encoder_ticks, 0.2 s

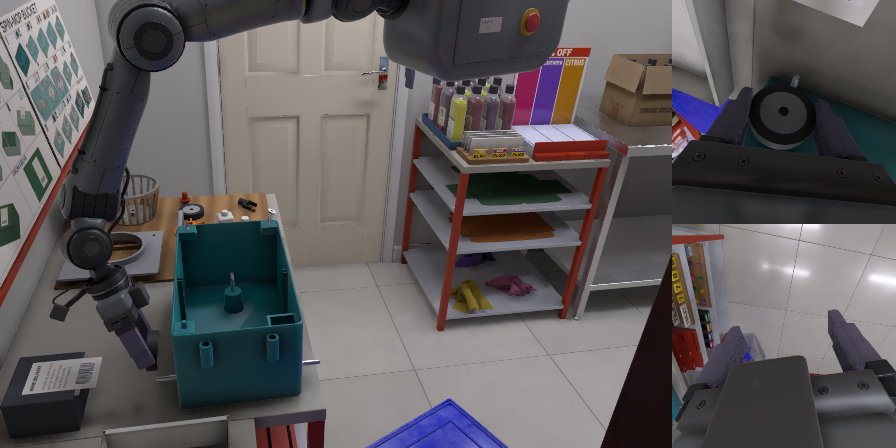R joints 102 49 -118 95 -70 6 136, 501 -329 344, 0 0 -100, 0 -100 0, 94. L joints 34 83 -119 67 -27 32 -23, -6 659 104, -34 -27 -90, 92 -30 -25, 67. Torso joints 706. Base. Camera -836 807 795, 74 -47 -48, -52 -85 4
3203,2607,704,3135,1250,2113,3590,94,2430,2988,690,2805,1738,2416,1791,67,706,0,0,2048

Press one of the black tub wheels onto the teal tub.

3203,2607,705,3135,1250,2113,3590,94,2381,2925,691,2722,1796,2436,1835,57,706,0,0,2048
